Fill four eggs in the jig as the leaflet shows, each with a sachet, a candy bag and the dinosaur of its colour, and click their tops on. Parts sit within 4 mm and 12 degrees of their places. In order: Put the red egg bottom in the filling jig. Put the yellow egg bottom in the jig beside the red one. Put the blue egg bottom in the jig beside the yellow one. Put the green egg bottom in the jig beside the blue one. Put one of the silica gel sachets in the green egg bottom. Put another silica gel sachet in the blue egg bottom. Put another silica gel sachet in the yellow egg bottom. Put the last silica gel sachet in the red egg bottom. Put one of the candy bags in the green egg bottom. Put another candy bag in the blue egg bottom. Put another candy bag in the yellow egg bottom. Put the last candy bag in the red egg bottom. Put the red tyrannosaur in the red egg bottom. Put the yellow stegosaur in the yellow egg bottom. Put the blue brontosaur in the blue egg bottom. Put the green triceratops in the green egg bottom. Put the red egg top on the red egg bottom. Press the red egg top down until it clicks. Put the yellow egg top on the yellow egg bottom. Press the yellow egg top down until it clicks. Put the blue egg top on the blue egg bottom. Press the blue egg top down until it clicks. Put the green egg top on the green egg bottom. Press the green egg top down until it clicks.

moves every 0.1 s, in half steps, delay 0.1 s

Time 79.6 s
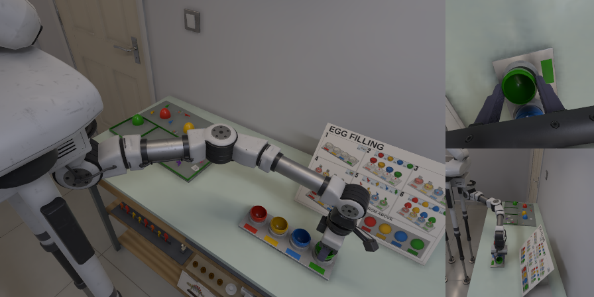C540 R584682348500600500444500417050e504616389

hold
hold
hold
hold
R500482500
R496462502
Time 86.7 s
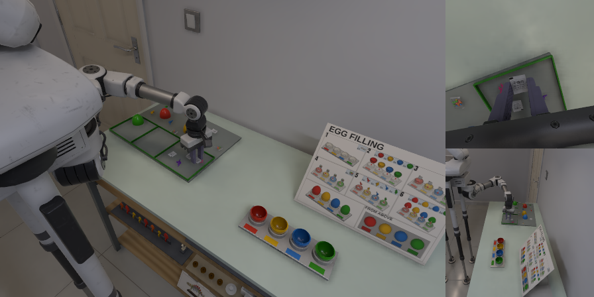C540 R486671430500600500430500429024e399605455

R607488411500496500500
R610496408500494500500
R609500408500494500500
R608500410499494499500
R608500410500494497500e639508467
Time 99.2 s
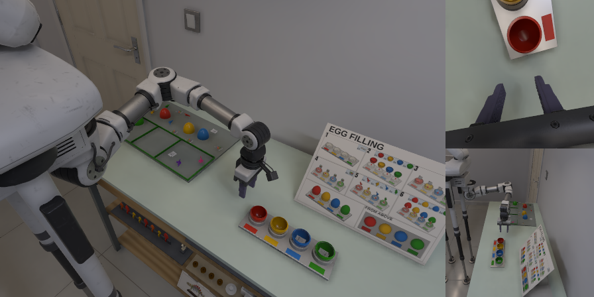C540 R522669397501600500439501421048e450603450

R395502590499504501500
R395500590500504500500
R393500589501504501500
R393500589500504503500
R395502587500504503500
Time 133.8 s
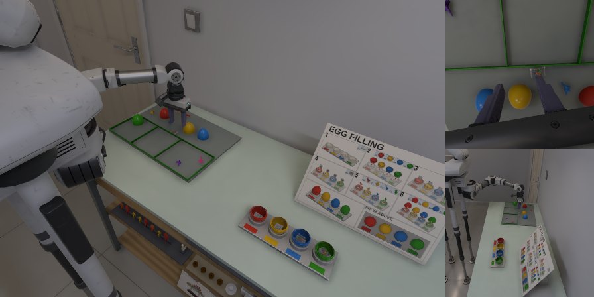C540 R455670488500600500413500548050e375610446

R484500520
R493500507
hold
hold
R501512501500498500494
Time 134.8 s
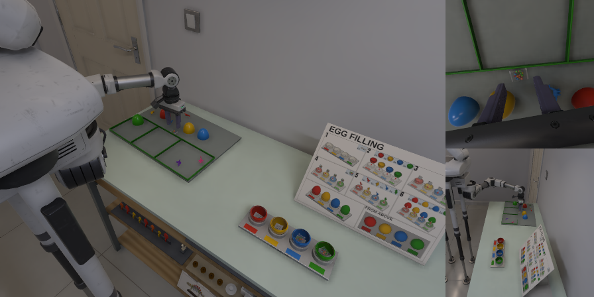C540 R452680492500600500413500550044e375616447

R499540499
R500528500
R500514500
hold
R500500500
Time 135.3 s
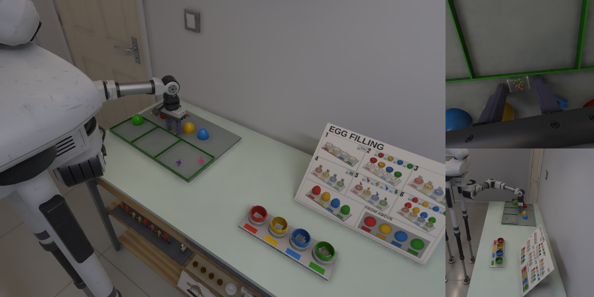C540 R452687492500600500413500550044e375619447

R500500500501500501485
hold
R500500500500500500500
hold
hold
hold
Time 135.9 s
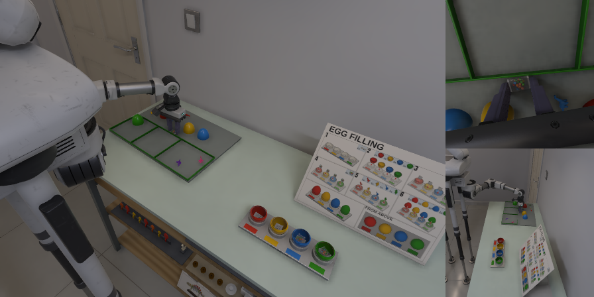C540 R452687492500600500413500550032e375619447

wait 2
R500482500
R501460499
R508430491500496500500
R518414478500492500500
R545430449500482500500
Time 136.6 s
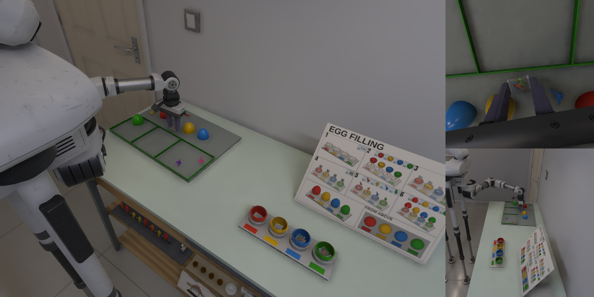C540 R453677491500600500412500548032e375613447

R570460418500472500500
R587486397500466500500
R588496393500462500500
R588500393500462500500
R589502395499462499500
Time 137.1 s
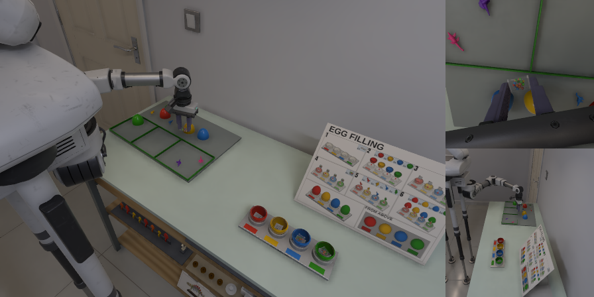C540 R471669469500600501403500524032e384608451

R589500395499462499500e574500524
R588500393499462499500e584500522
R588500393500462500500e594500520
R589500392500464500500e606494516
R589500392500464500500
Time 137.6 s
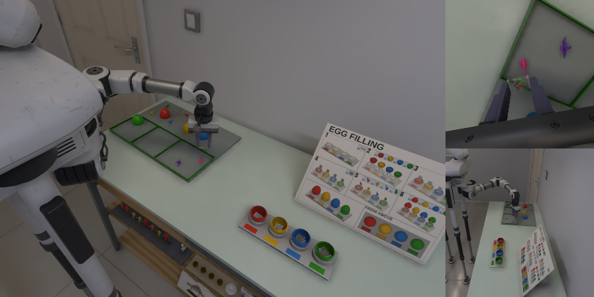C540 R493669442500600501400500491032e407607456

R588500393499462499500
R588500393499462499500
R588500393499462499500
R588500393500462500500
R588500393500462500500
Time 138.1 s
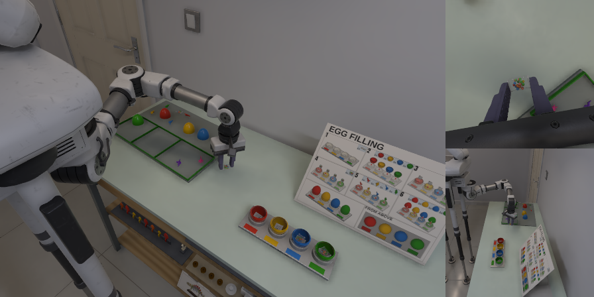C540 R515670415500600500408500460032e437605454

R588500393500462500500
R588498393500462497500
R588498393500462497500
R586500392499464499500
R584500398500466500500e602506428
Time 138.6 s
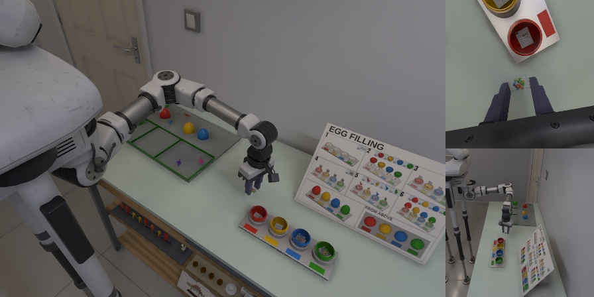C540 R537670388500600500426500432032e468604440

R577502405500468500500e593512426
R559512426500474497500
R541526448500482497500
R522536474500490497500
R510536490500496500509
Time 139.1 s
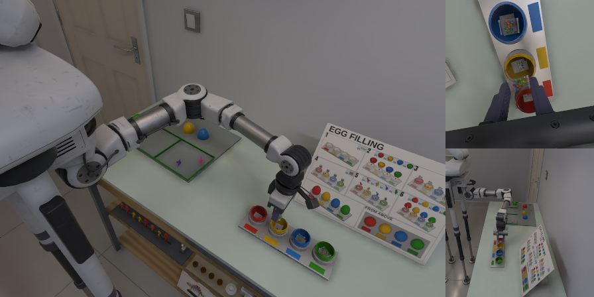C540 R552673369500600500443500418032e484608427

R503524500
hold
hold
hold
hold
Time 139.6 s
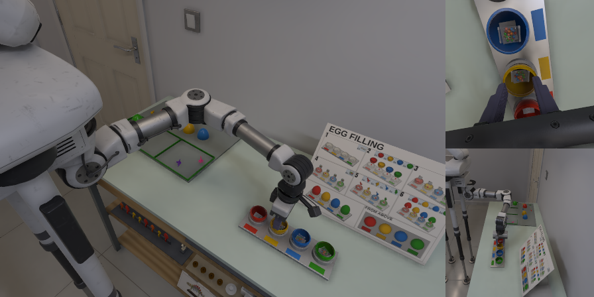C540 R553677369500600500444500417041e484609426

R499482501
R496464507
R481460534
R461470567500498500500
R442484599
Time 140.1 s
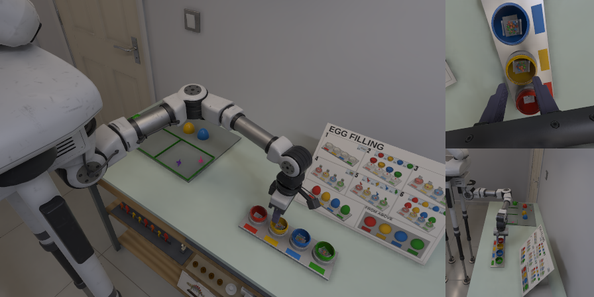C540 R549670375500600500444500417041e479605431

R431494613500498500500
R427500621500498500500
R427500621
R428500622499498501500
R428500619499496501500
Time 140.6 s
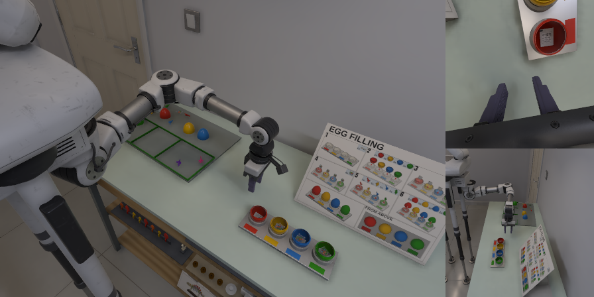C540 R531669404501600500446500416041e453604449

R427500621
R427500621501498501500
R427500621501498501500
R428500619
R427500621500498500500e405510509
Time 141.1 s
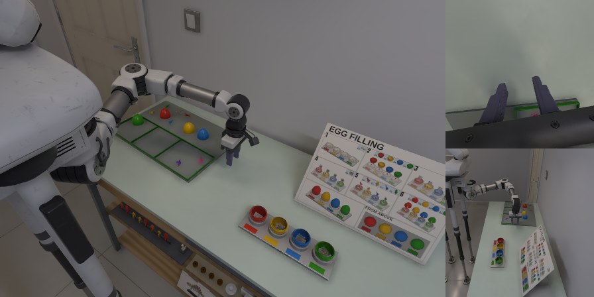C540 R513669435500600500448500415041e425604456

R427500621500498500500
R427502621500496500500
R428500619
R428500619501498501500
R426500618501498501500
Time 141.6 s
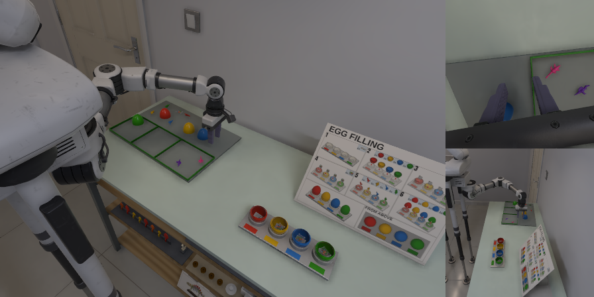C540 R495669465500600500449500414041e405606456

R425500619
R425500619500498500500
R428500619
R428500619500496500500
R428500619
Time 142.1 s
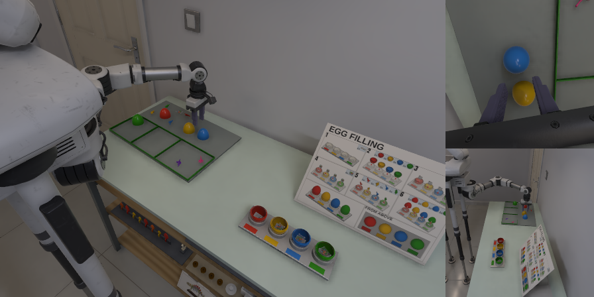C540 R476670495500600499451499413041e397607454

R426500618
R428500616503498500500
R431500616
R438500606503498500500
R444500593
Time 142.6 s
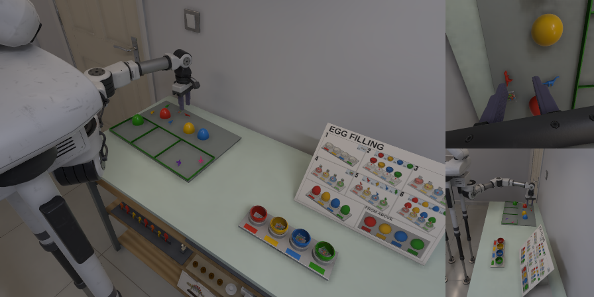C540 R459670525500600499453500412041e401610455

R459498569501498501500
R473498546
R489500523
hold
R501500501
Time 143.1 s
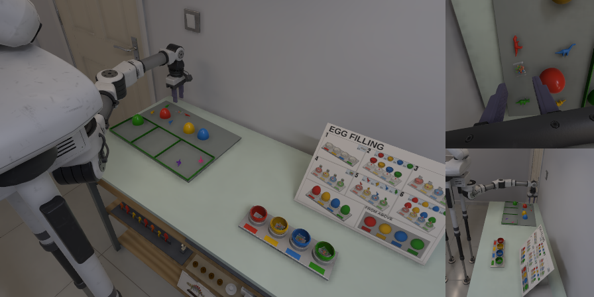C540 R452670535500600500454500411041e409611457

hold
hold
R501512499500496500493
R501528499500494500500
R501548499
R501560499500498500500
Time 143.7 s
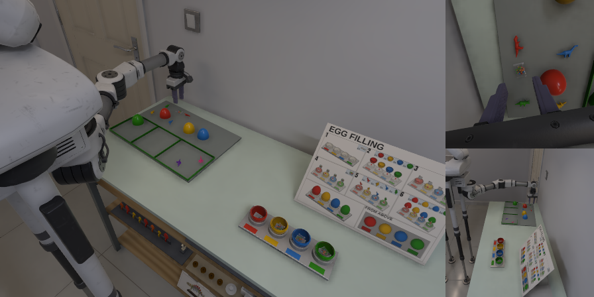C540 R452673535500600500456500410033e408613457

R500558500500498500500
R499548499
R500536500
R500528500
R500516500
